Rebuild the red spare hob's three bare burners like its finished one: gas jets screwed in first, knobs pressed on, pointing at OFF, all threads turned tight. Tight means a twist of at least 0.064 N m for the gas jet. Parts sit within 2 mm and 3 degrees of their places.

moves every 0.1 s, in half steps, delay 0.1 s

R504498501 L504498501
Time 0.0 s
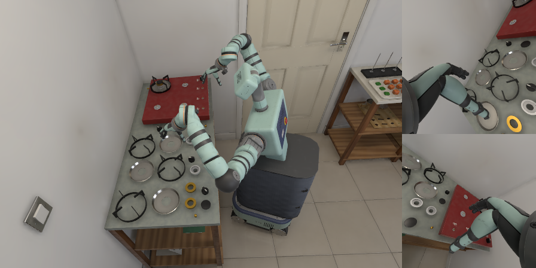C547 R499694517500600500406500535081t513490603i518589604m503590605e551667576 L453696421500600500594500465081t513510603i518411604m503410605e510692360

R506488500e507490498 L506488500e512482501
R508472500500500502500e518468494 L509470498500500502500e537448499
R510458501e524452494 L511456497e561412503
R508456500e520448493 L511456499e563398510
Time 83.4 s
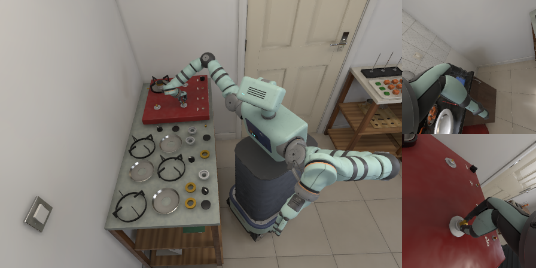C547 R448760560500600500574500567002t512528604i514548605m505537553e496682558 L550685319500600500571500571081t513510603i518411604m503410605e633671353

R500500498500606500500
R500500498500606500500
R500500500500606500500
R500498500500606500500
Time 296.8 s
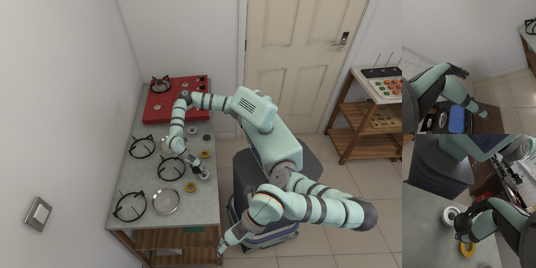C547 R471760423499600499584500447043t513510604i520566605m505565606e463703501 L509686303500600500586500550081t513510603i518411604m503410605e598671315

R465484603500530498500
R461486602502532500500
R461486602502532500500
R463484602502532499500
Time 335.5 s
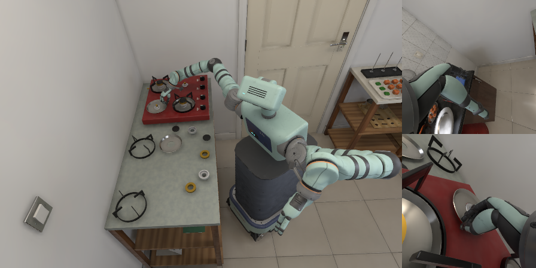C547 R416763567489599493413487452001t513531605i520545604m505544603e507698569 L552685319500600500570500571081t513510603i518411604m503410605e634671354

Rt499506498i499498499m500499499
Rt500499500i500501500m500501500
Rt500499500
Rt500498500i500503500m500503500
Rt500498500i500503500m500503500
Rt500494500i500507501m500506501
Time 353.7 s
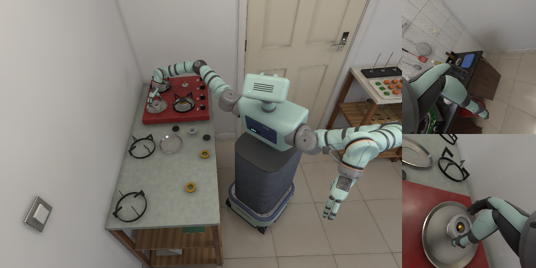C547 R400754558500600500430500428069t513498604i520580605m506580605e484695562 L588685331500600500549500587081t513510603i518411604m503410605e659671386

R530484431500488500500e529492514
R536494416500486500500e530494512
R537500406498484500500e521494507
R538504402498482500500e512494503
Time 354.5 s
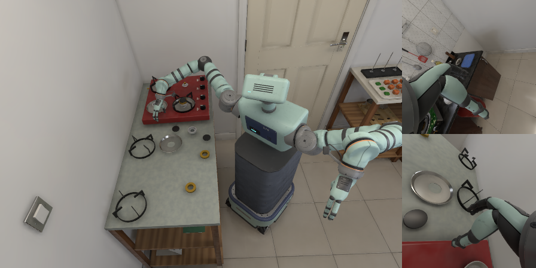C547 R414754520500600501449501414070t513498604i520581605m506580605e491691564 L588685331500600500549500587081t513510603i518411604m503410605e659671386

R522506398498476500500
R520506400498474500500
R518506399498474500500
R520506400500476500500
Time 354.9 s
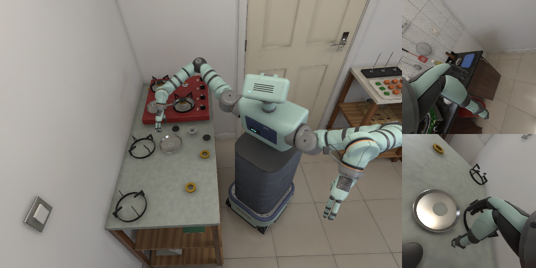C547 R419756497500600500466500406070t513498604i520581605m506580605e483690560 L588685331500600500549500587081t513510603i518411604m503410605e659671386

R524506399500474500500
R527504402498474500500
R531504403498474500500
R535504404498474501500
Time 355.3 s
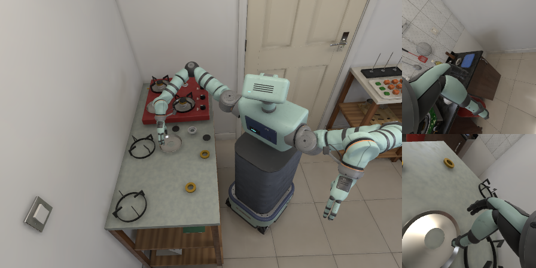C547 R424758475500600501485501401070t513498604i520581605m506580605e472691552 L588685331500600500549500587081t513510603i518411604m503410605e659671386

R539506405498474501500
R543506406500472500500
R542504408500472500500e453506434
R544504408498474500500
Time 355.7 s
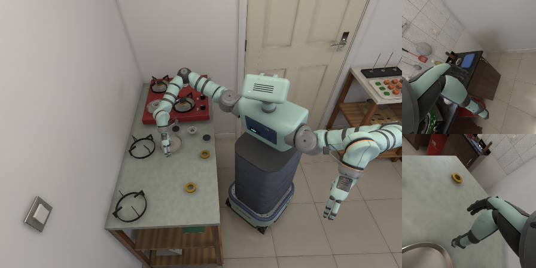C547 R433760453500600501506501400070t513498604i520581605m506580605e461693540 L588685331500600500549500587081t513510603i518411604m503410605e659671386

R548504409498474500500
R552506412500474500500
R552506412500476500500
R554506413498478500500
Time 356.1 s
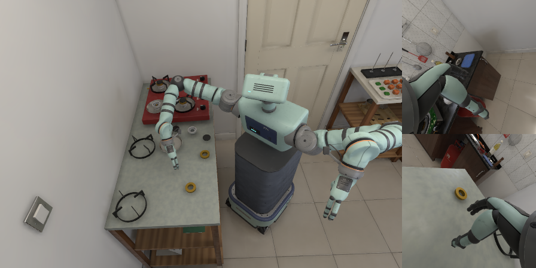C547 R444762433500600501526501403070t513498604i520581605m506580605e453695524 L588685331500600500549500587081t513510603i518411604m503410605e659671386

R555506413498478500500e478506410
R554506419498478501500
R552506427498480501500
R545510437498484500500
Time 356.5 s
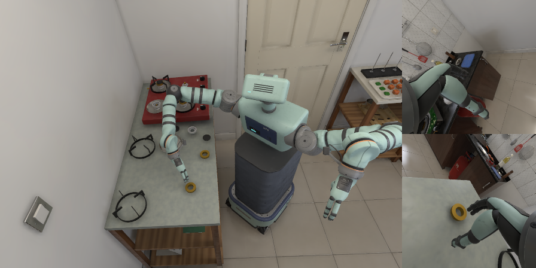C547 R456764414500600501542501409070t513498604i520581605m506580605e448696505 L588686331500600500549500587081t513510603i518411604m503410605e659671386

R536512449498486500500
R524516469500490500500
R511518488
R502514499498498500500
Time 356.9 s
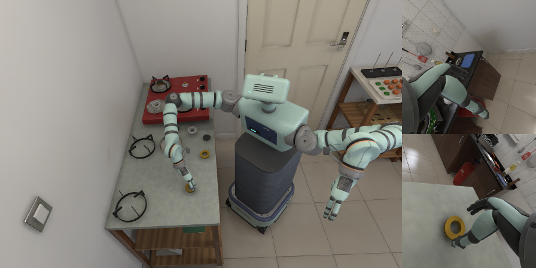C547 R462768404500600501550501414070t513498604i520581605m506580605e447699492 L588686330500600500549500587081t513510603i518411604m503410605e659671386

hold
hold
hold
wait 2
R499498504
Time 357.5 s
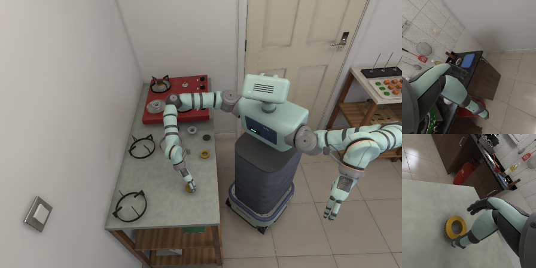C547 R462769404500600500551500414070t513498604i520581605m506580605e447701491 L588686331500600500549500587081t513510603i518411604m503410605e659671386

R499498506
hold
hold
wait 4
R501508502
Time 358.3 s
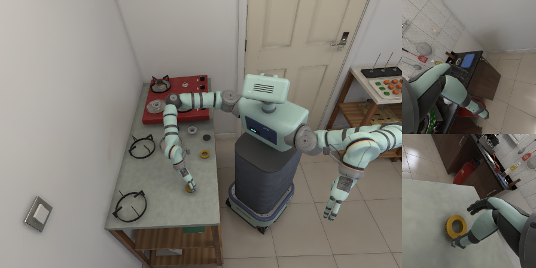C547 R462769404500600500551500414070t513498604i520581605m506580605e447701492 L588686331500600500549500587081t513510603i518411604m503410605e659671386

R501518502
R500526502
R500528500500502502500t500504500i500497500m500497500
R502524500t500506500i500495500m500495500
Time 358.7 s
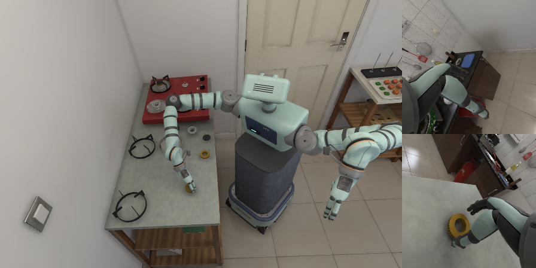C547 R462773404500600500551500414070t513498604i520581605m506580605e447703491 L588685331500600500549500587081t513510603i518411604m503410605e659671386

R501514502500500500500t500506500i500495500
R500506502t500506500i500495500m500495500
Rt500506500i500495500m500495500
R501496502t500506500i500495500m500495500
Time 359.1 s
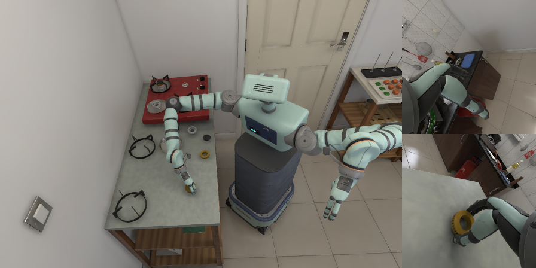C547 R462778404500600500550500414058t513504604i520575605m506575605e447705490 L588686331500600500549500587081t513510603i518411604m503410605e659671386

Rt500501500i500495500m500495500
Ri501500500m500495500
Rt500505500i500498500m500498499
Rt501516499i499494500m500495499
Rt501525496i499489499m500491498
Rt502526496i499488499m499489498
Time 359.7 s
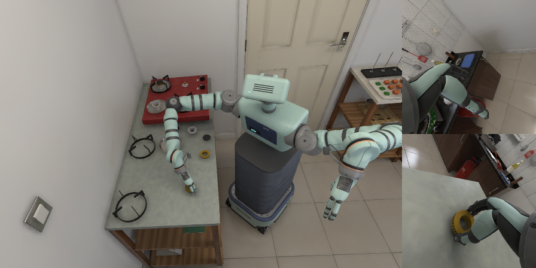C547 R462778404500600500550500414050t513508604i520571605m506570605e447705490 L588686331500600500549500587081t513510603i518411604m503410605e659671386

Rt502526495i499486498m499487497
R501494502
R501484502i499486499
R499474506500502500500
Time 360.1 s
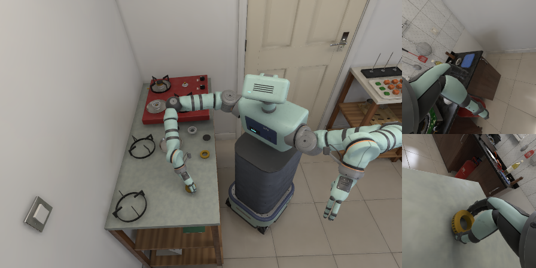C547 R462777404500600500550500414048t513509604i520571605m505569605e447705490 L588686331500600500549500587081t513510603i518411604m503410605e659671386

R488468522500508500500
R475464539500512500500
R462468558500516500500
R454472573500518500500
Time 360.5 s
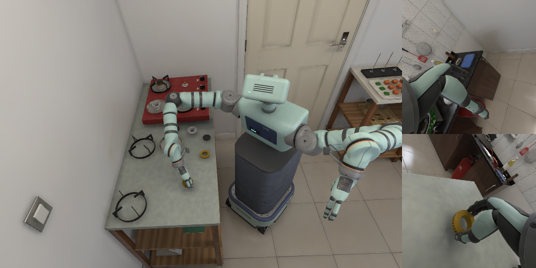C547 R458771410500600500544500410048t513509604i520571605m505569605e447701496 L588686331500600500549500587081t513510603i518411604m503410605e659671386

R450476582500520500500
R447480585500520500500
R448482588500522500500
R450480590502522500500
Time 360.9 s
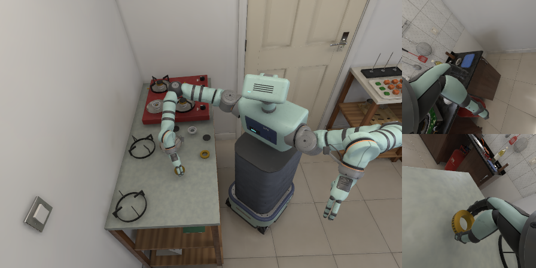C547 R446767428500600500530500404048t513509604i520571605m505569605e449697515 L588685331500600500549500587081t513510603i518411604m503410605e659671386

R452480591502524500500
R454482591500526500500
R457482594500526500500
R457480594502526500500
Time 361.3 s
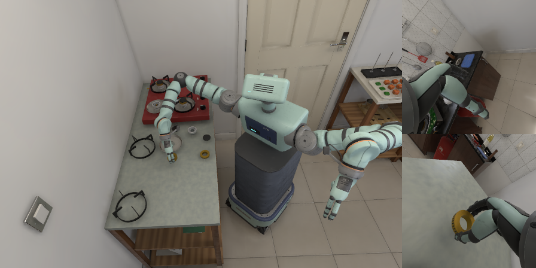C547 R435763448500600499511500401048t513509604i520571605m505569605e456695532 L588685331500600500549500587081t513510603i518411604m503410605e659671386

R459482595502526500500
R463482596500526500500
R467482597500526500500
R471480598502526500500e546496545
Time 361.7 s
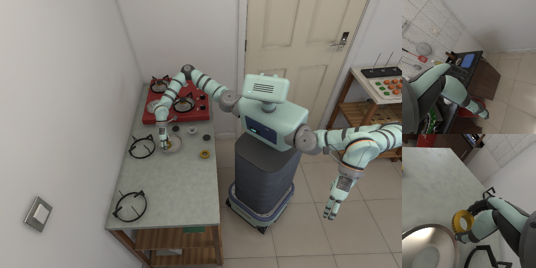C547 R426760469500600500490500400048t513509604i520571605m505569605e466692546 L588685331500600500549500587081t513510603i518411604m503410605e659671386

R475480599502526499500
R476480599500526500500
R480482600500526500500
R484482601502524500500
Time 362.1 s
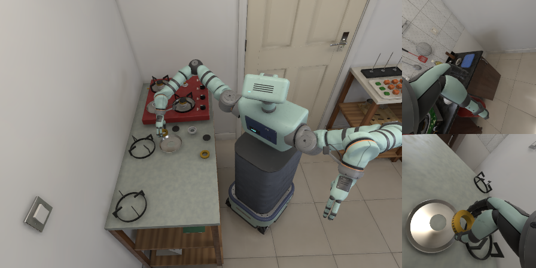C547 R420756491500600500470500404048t513509605i520571605m505569605e478691556 L588685331500600500549500587081t513510603i518411604m503410605e659671386

R486480602502524500500t501526495e544500528
R485478599500524500500e541506525
R483480599500524500500
R478480600502522500500
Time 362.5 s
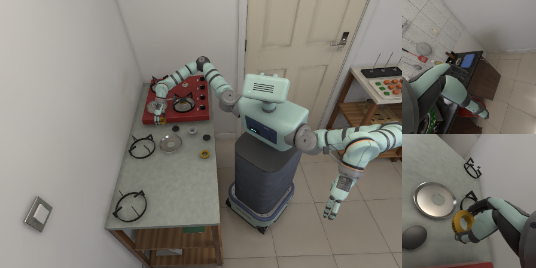C547 R416753514500600500453500412048t512509605i520571605m505569605e488691563 L588685331500600500549500587081t513510603i518411604m503410605e659671386

R475480599502520500500
R473480598500518500500
R471480598500516500500
R467480595502516500500e485510496
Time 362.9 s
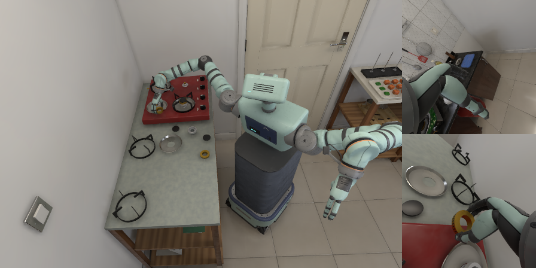C547 R409749536500600499440500420048t512509605i520571605m505569605e492690565 L588685331500600500549500587081t513510603i518411604m503410605e659671386

R467484587502514500500
R469488579502514500500
R475492566502512500500
R483498551502508500500
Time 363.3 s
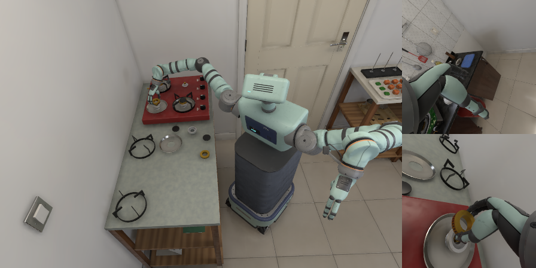C547 R402747555501600500432500427048t512509605i520571605m505569605e487692563 L588685331500600500549500587081t513510603i518411604m503410605e659671386

R491508529502506500500
R498514508
R502508500
hold
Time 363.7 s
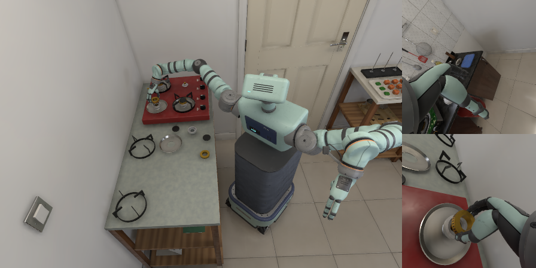C547 R400749560501600500429501429048t512509605i520571605m505569605e484693561 L588685331500600500549500587081t513510603i518411604m503410605e659671386

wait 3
R502494499
hold
R504494499
hold
hold
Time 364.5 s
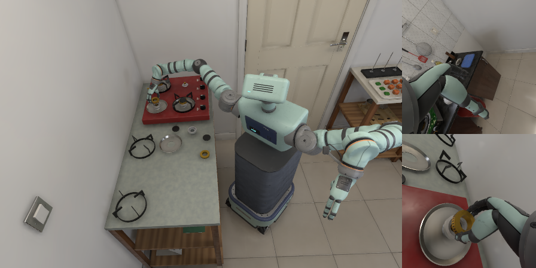C547 R400749560501600501429501429048t512509605i520571605m505569605e484693561 L588685331500600500549500587081t513510603i518411604m503410605e659671386

hold
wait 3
R502504499
R502512500
R502518500
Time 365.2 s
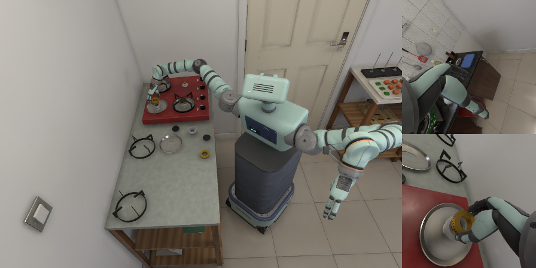C547 R400751560501600500429501429048t512509604i520571605m505569605e484694561 L588685331500600500549500587081t513510603i518411604m503410605e659671386

R500520500
R502516500
R502510499
hold
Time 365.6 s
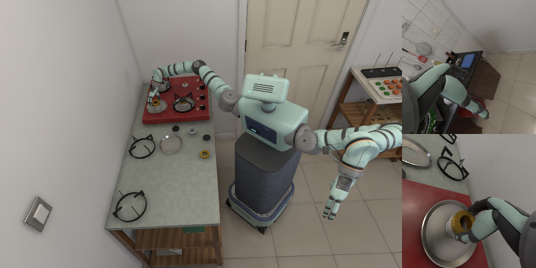C547 R400756560501600500429501429048t512509604i520571605m505569605e483695561 L588685331500600500549500587081t513510603i518411604m503410605e659671386

hold
hold
R502496500
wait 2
Rt501513498i499493499m500494499
Rt501500500i500499500m500499500
Rt500499500i500501500m500501500
Rt500499500i500502500m500502500
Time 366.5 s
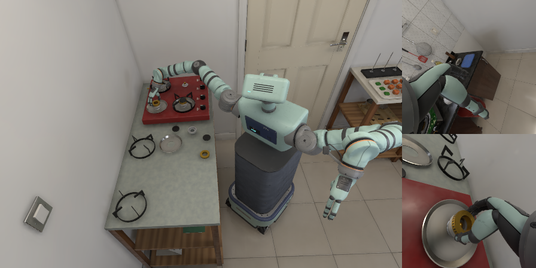C547 R400756560501600500429501429051t512507604i519571605m505570605e482695561 L588685331500600500549500587081t513510603i518411604m503410605e659671386

Rt500499500i500503500m500503500
Rt500499500i500503500m500503500
Rt500491500i500508500m500508500
Rt500493500i500506500
Ri500503500
Rt500499500
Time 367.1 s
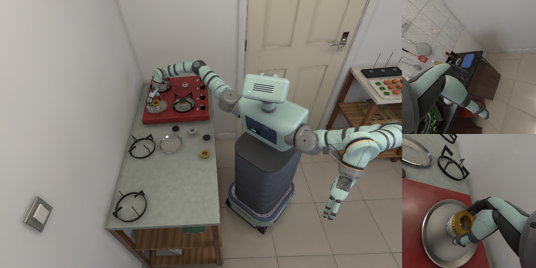C547 R400756560501600500429501429066t512500605i520579605m505578605e482695561 L588685331500600500549500587081t513510603i518411604m503410605e659671386

hold
hold
R502490500
R502478500
R507470496500496500500t501501500m500499500
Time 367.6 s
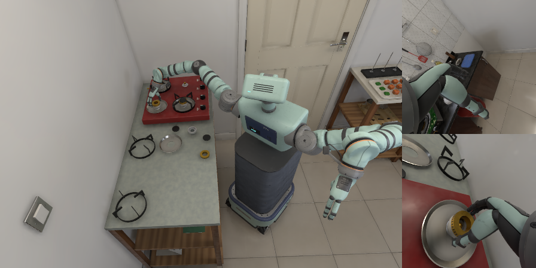C547 R400755560501600500429501429068t512499605i520579605m505579605e482695561 L588685331500600500549500587081t513510603i518411604m503410605e659671386

R514470485500488500500t501508501i500497500m500496500e511500507
R523476473500480500500t500502500i500498500m500498500
R535484460500474502500t500506500i500497500m500497500
R542492449500470500500t500514500i500493501m500493500
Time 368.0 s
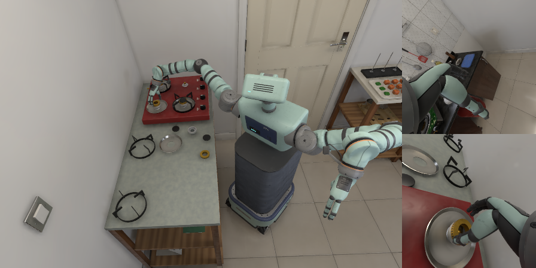C547 R403750555500600501438501422062t513503605i519577605m505577605e485694562 L588685331500600500549500587081t513510603i518411604m503410605e659671386

R546498444498466500500t500499500i501500500m501500500
R547502440498464500500m500502500
R548506440498464500500
R548506442498464500500i500501500e514504508
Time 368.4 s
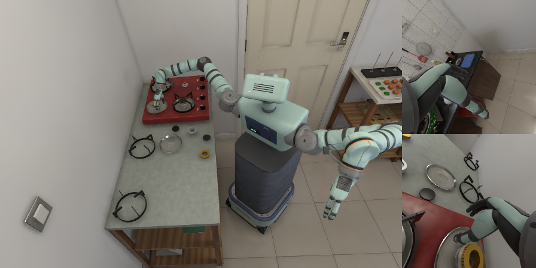C547 R413750543500600501460501408059t513505605i520576606m505576605e491692565 L588685331500600500549500587081t513510603i518411604m503410605e659671386

R548506440498464500500e509506506
R548508442498466500500e505504503
R546512442500466500500
R546518444500464500500
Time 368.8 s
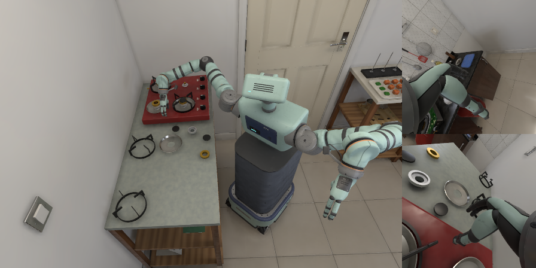C547 R423753530499600500485500401061t513503605i520577606m505576605e494693566 L588685331500600500549500587081t513510603i518411604m503410605e659671386

R545526446499464498500
R537534454499466498500
R527542466498470500500
R520544478498474500500
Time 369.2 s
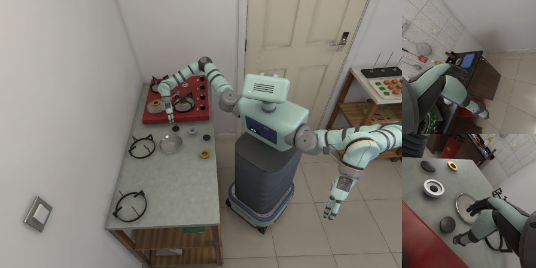C547 R432760519500600500512500401061t513503605i520577606m505576605e491693565 L588685331500600500549500587081t513510603i518411604m503410605e659671386

R511538488500478500500e473512491
R505530495500484500500
R502524500
R501514502
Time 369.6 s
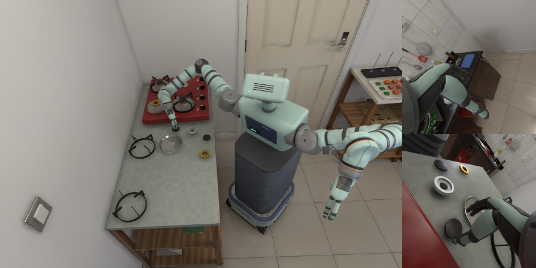C547 R434769516500600500527500404061t513503605i520577606m505576605e486694563 L588685331500600500549500587081t513510603i518411604m503410605e659671386

hold
R502498500
hold
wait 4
R501508502
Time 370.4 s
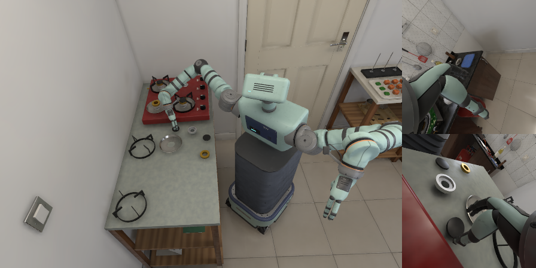C547 R434770516500600500526500404061t513503605i520577606m505576605e485695563 L588685331500600500549500587081t513510603i518411604m503410605e659671386

R501518502
R501524502
R501528502t500501500i500499500m500497500
R501522502t500503500i500496500m500495500
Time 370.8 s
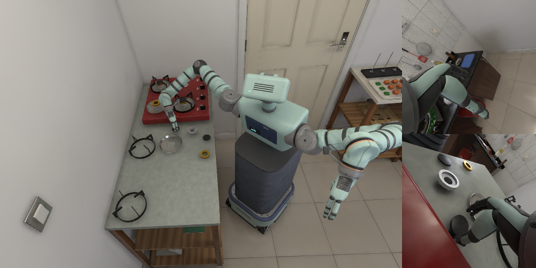C547 R434775517500600500526500404061t513503605i520577606m505576605e484695562 L588685331500600500549500587081t513510603i518411604m503410605e659671386

R502514500m500495500
R502506500t500503500i500496500m500495500
Rt500503500i500496500m500495500
Ri500496500m500495500
